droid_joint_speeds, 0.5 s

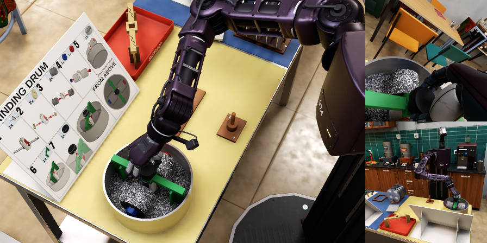R joints 68 38 -90 106 40 -57 54, 505 -38 986, 0 0 -100, 89 46 0, 40, tips 13 14 104, 21 65 105, 5 66 105, -8 35 47, -18 35 43. Torso joints 799. Base. Camera 468 514 2060, -5 -54 -84, -99 11 -1

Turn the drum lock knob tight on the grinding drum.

[0.02, -0.21, -0.05, 0.02, -0.23, -0.64, 0.89, 0.69, 0.002, 0.006, -0.004, 0.000, -0.006, -0.001, 0.001, -0.004, 0.000, -0.002, 0.003, -0.003, 0.000, 0.000, 0.000, 0.001, 0.000, 0.000, 0.000]
